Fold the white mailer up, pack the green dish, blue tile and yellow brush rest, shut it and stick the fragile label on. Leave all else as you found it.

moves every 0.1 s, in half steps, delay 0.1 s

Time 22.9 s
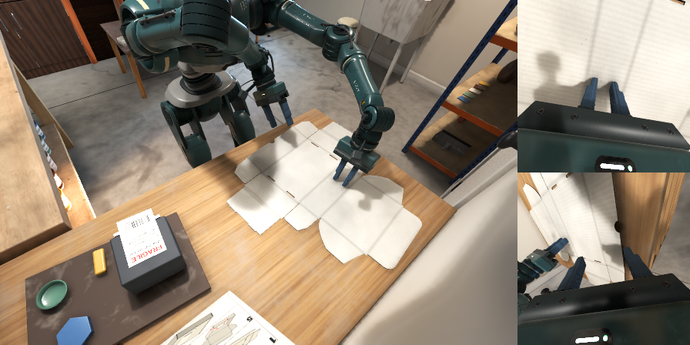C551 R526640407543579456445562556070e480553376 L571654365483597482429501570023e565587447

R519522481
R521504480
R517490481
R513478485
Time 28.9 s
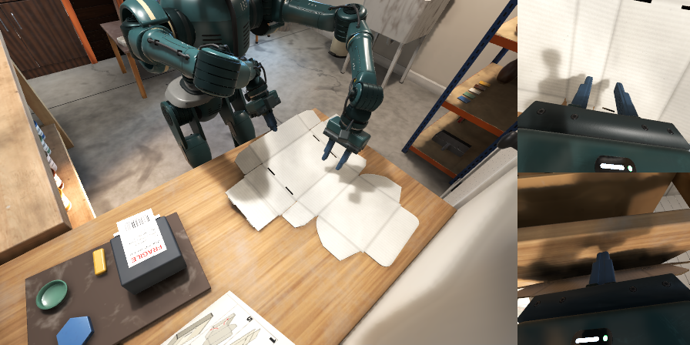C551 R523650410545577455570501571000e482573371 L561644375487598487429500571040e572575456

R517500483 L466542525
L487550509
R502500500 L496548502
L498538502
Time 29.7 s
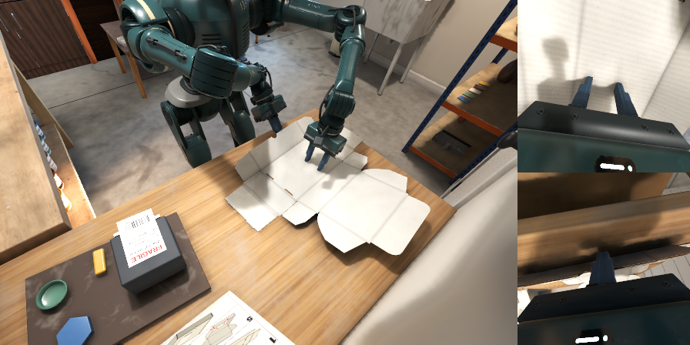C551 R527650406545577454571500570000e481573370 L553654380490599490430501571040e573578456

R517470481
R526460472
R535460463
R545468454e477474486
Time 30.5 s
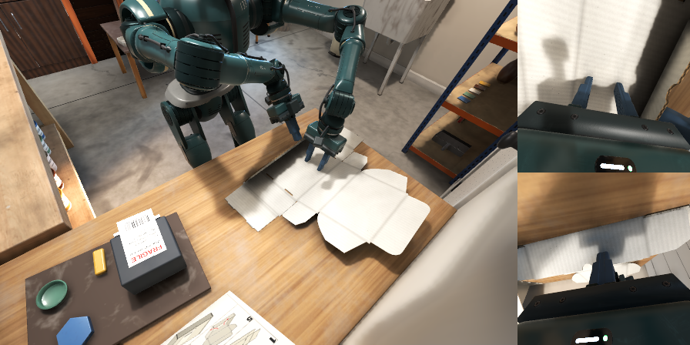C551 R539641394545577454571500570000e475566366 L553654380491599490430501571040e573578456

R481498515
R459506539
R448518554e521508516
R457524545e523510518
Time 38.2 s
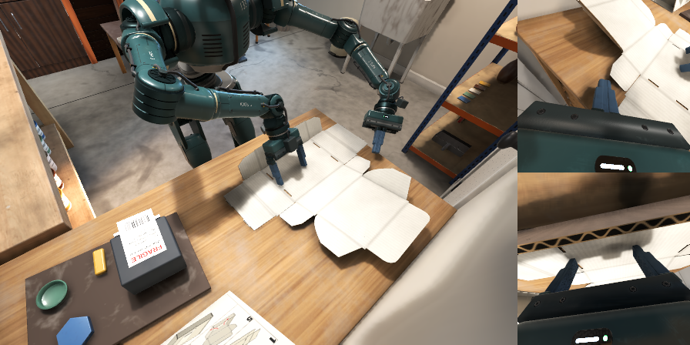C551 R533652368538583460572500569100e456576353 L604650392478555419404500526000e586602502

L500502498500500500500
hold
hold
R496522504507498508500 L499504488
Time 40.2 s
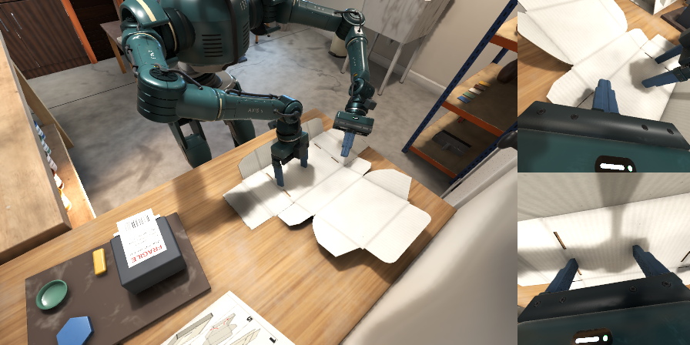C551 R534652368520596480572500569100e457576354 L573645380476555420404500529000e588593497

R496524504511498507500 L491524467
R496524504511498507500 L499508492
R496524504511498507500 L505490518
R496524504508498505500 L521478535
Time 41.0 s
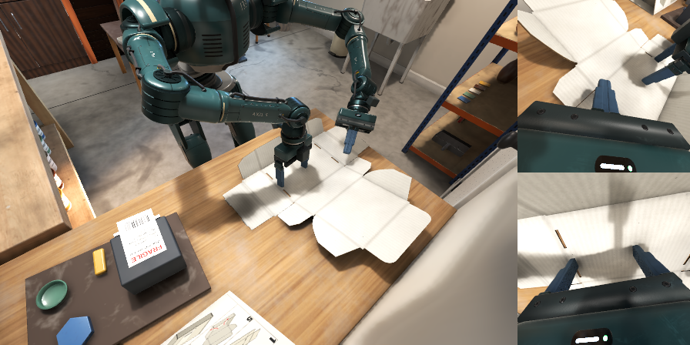C551 R534652368513598487572500570100e459577354 L577643385476555420404500529000e588593500

L544490545503506490500
L528482556505510482500
L509476564508514475500e498462556
L501472566508516471500e496456556
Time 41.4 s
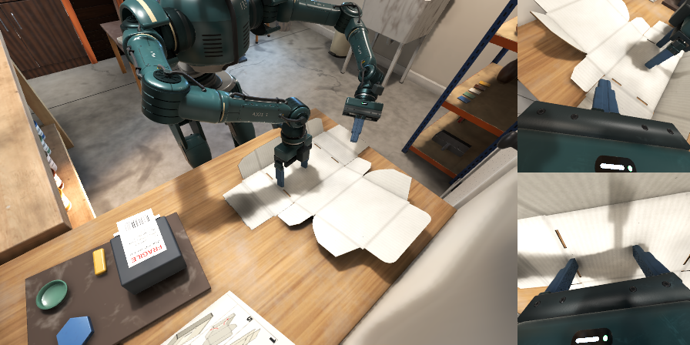C551 R534652368513598487572500570100e459577354 L584639396478560423407510535000e588591509

L499478568508516471500e492470555
L489492565510516471500e490478553
L479502562510518471500e488484549
L469514561510518471500
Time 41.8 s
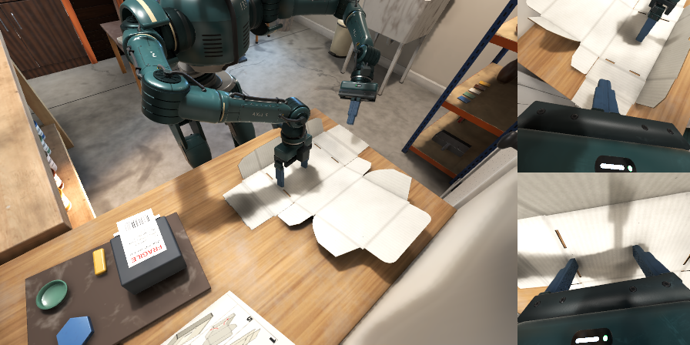C551 R534652368513598487572500570100e459577354 L582635411483569430416528547000e586584522

L464524559508516471500
L462528557508516471500
L460526557510516471500
L458528555510516471500
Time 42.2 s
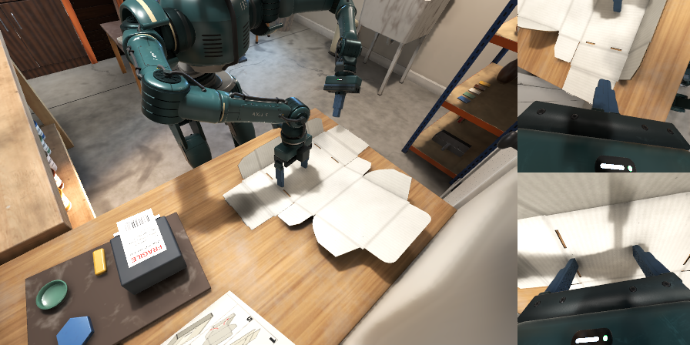C551 R534652368513598487572500570100e459577354 L574640425491576436431542559000e582583532

L453532548508516473500
L445534516507510481500
L436536481505506490500
L445528464
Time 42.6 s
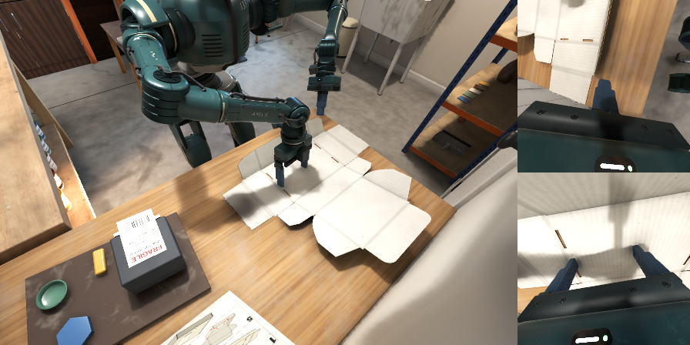C551 R534652368513598487572500570100e459577354 L562646431499581441445549568000e581584536

L465512461e521506436
L495492460e514494451
Re502504500 L517480457e511488461
L520480448508504505500
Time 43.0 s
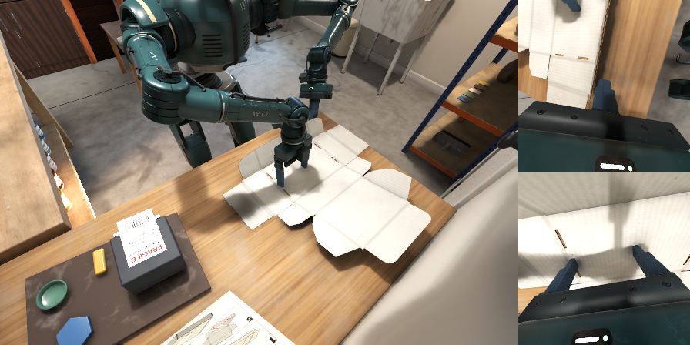C551 R534652368513598487572500570100e459577354 L557647423500581441446549568000e586586523

L513484437517508511500
L497492430521510516500
L479500431523510518500
L460508443519508515500
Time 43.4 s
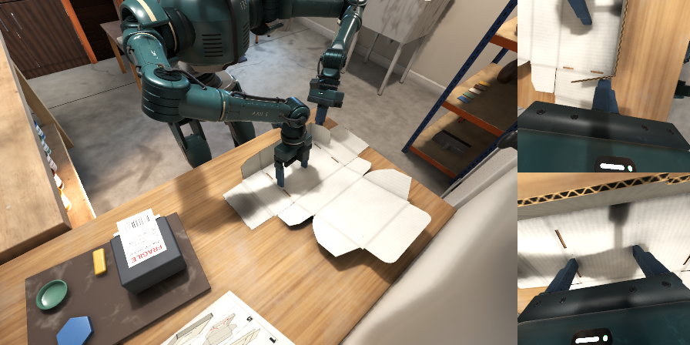C551 R534652368513598487572500570100e459576354 L558644409489588453446535577000e588582508

L446514456513508511500
L448520478509504507500
L462520497e498500476
L496506500
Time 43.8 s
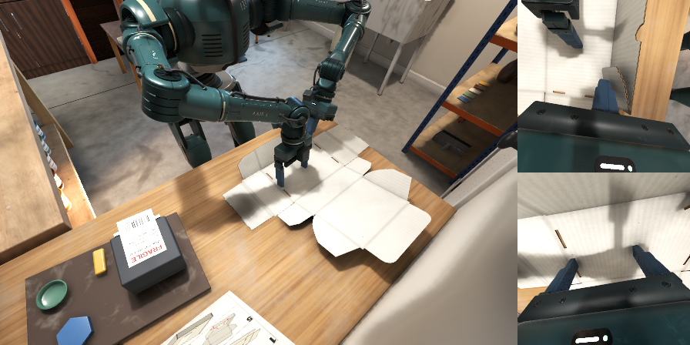C551 R534652368513598487572500570100e459576354 L547647402481591462448523582000e588583491

L532488502498500498500
L558482522489496493500
L567480543485492489513
L556472544495492490500
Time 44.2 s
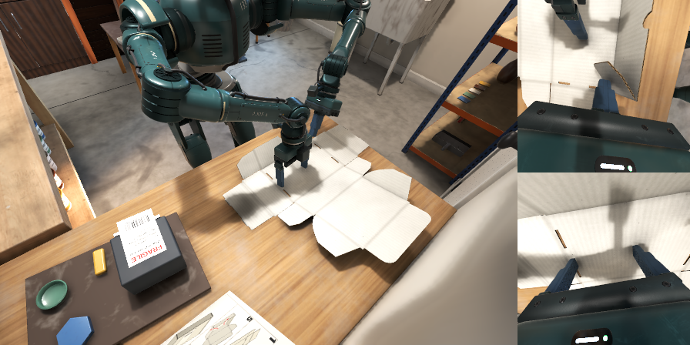C551 R534652368513598487572500570100e459576354 L555645406485589457447530579000e588581496

L538464529512492493529
L525454506524490496500
L517446489534490497535
L514446475538490499500
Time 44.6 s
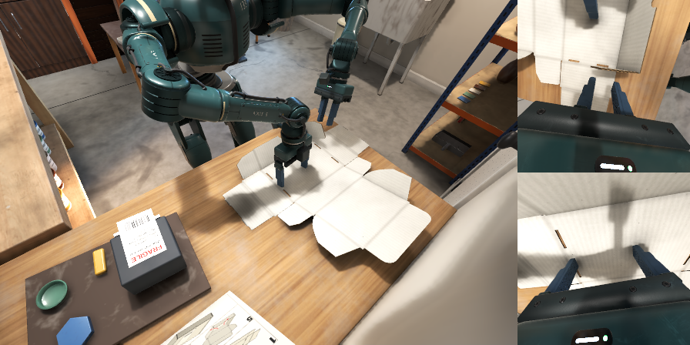C551 R534652368513598487572500570100e459576354 L563635411492594466442524578034e588577503

L517452465536488499540e483452409
L528472442532488496540
L536490423527488492540
L531502429521490492540
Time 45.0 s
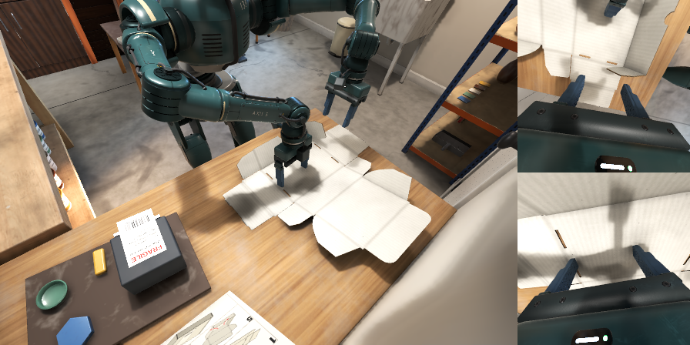C551 R534652368513598487572500570100e459576354 L568627401496599490436505576070e585568483

L522504448515492493535
L514504473
hold
hold
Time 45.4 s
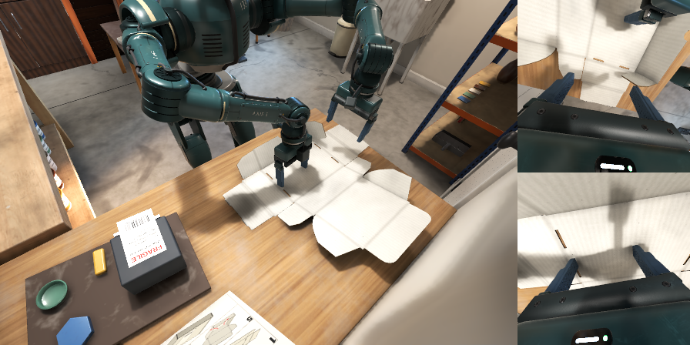C551 R534652368513598487572500570100e459576354 L571627392500600500432500573106e578567467

hold
R496524506498498496500 L510500497494490506494
R497524510493496492500 L520498494489480515488
R497524512493496492500 L526496494487474519500
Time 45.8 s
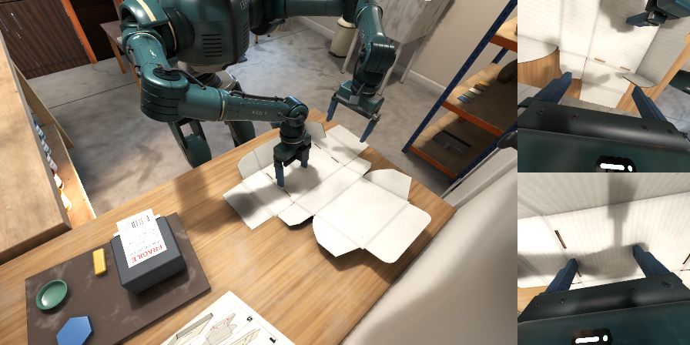C551 R534652368516597484572500570100e459576354 L573626392497600497428500570105e579567468

R499524514493494492500 L526496496487472519491
R499524516493494492500 L526496496485472519500
R499524518494494494500 L528496496486472521493
R497524518494494494500 L528494496488472521500
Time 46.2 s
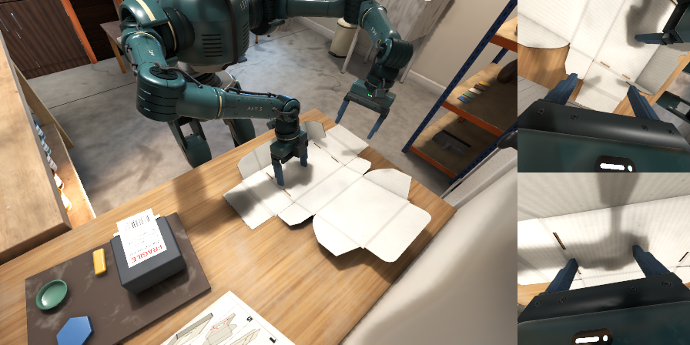C551 R534652369523594476571500570100e457575354 L578625391484598484416495553087e582571474

R497524518494494494500 L528494494487472519494
R497524518492494495500 L526494494485472519500
R497522518492494495500 L526494496485474519493
R497522518492494497500e512506505 L528494496485474519500
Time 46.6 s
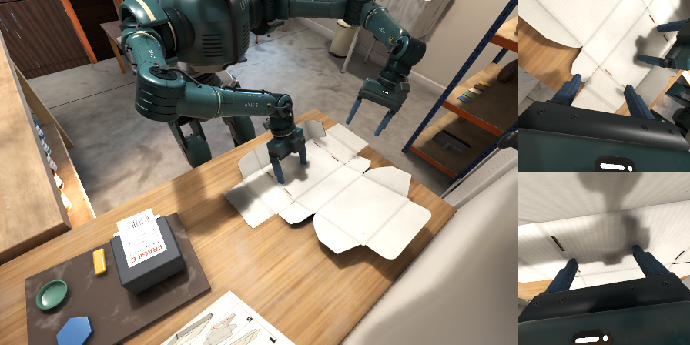C551 R534652370532590469570500572099e457575354 L584624390475592470407486535074e585574480

R497522518492494499500e512502505 L530494494485472519494
R497522518492494497500e512506505 L529496492487472519500
R497522516492494499500 L527498490487472519494
R497522512496494502500 L527502490485472519500
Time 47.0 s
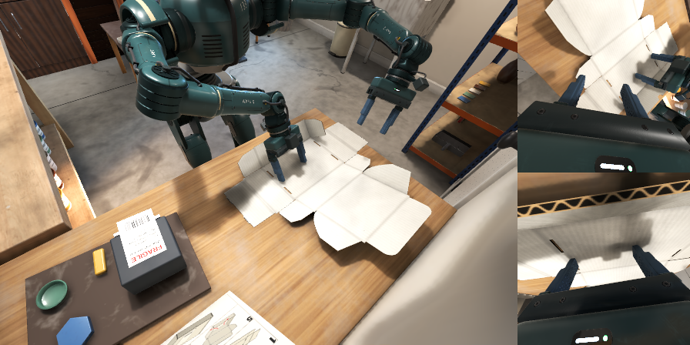C551 R534652372539584463569500572099e457575354 L590622389470584455405475517061e587578486

R497522512 L527504488486472521497
L529506486486472521500
L527508482485472519497
L527512482487472519500
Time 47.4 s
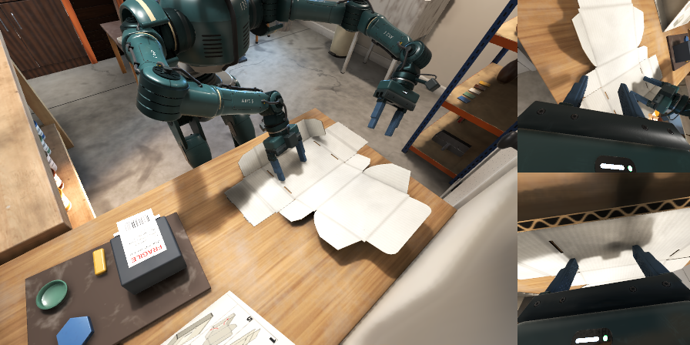C551 R534652372540583462568500573099e458575354 L596623386470573439408461500053e588582491

L527514480487472519496e501518508
L526514478485472519500e501516508
L526516478485472519497
L526518478485472519500
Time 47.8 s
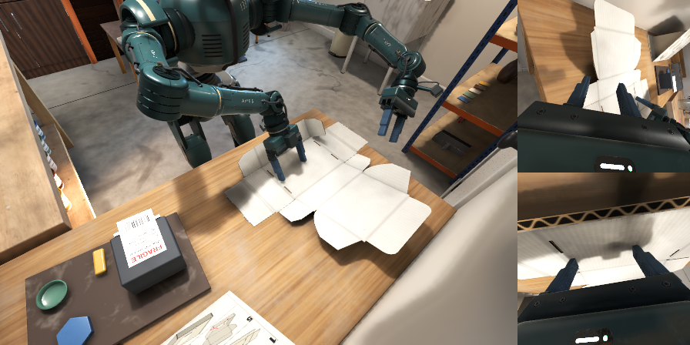C551 R534652372540583462568500573099e458575354 L601626382475562426416448485046e588586493

L526518478485472519497
L527516480485472519500
L527516480487472519497
L527516480487474519500
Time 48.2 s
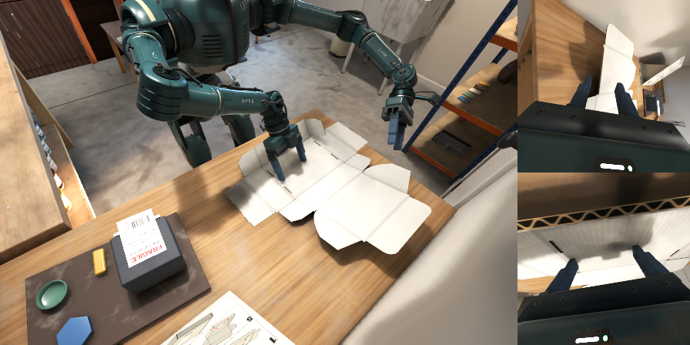C551 R534652372540583462568500573099e458575354 L606629378484550415429434475040e587592493

L523516482489478515500
L515512491493486509500
hold
hold
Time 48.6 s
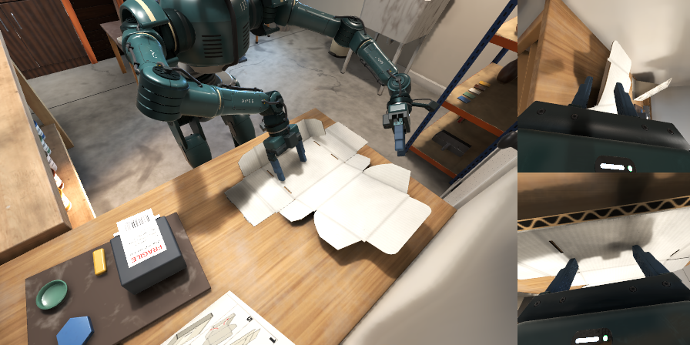C551 R534652372540583462568500573099e458575354 L610632375491543410439426471040e587597493

hold
L494506478500502500500
L489512455500504500500
L485520433500506498500
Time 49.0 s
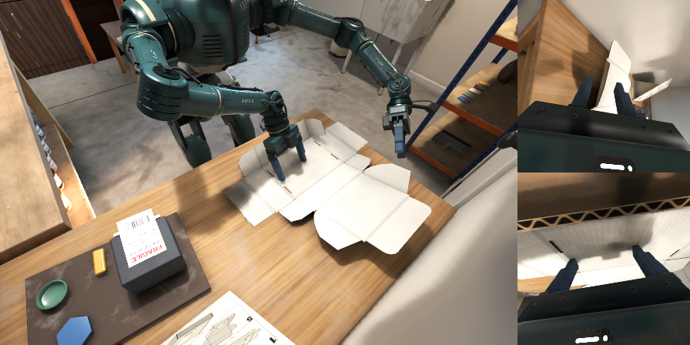C551 R534652372540583462568501573099e458575354 L609632372490542410439426472040e586597491

L484522423498506496489
L485522435
L492520452500502498481
L497516462
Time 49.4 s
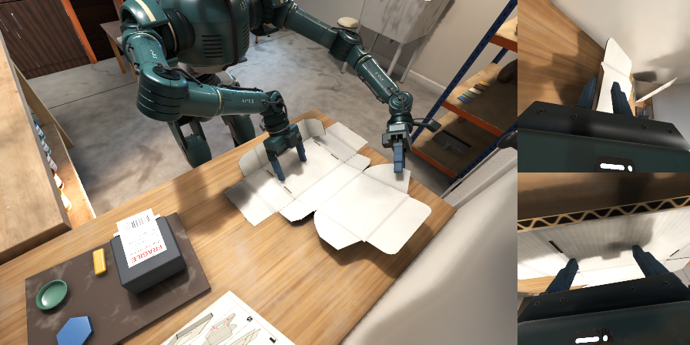C551 R534652372540583462568501573099e458575354 L606637357488542410437427475025e581601475

L495512466498500498492
L489492481491502493500
L480470500485506487500
L471458516481512481500
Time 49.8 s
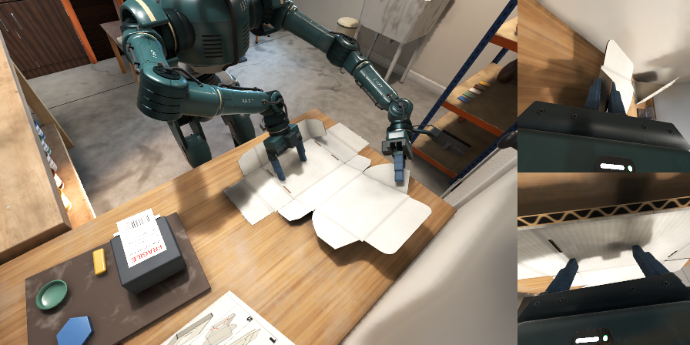C551 R534652373540584462568501573099e458575354 L604636353488539409433429478013e577603468

L464454527478518480500
L460456533478524480500
L459460535480526479500
L459466537480526479500
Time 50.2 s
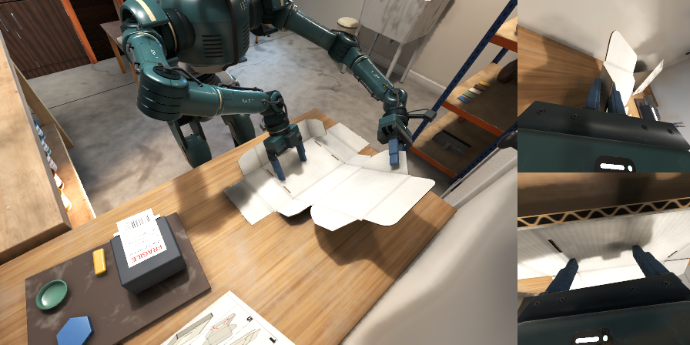C551 R534652373540584462568500573099e458575354 L598626359482527405421439498013e581605479

L461472537480528479500
L463480535482530479500
L465484535484530479500
L466488533487532481500
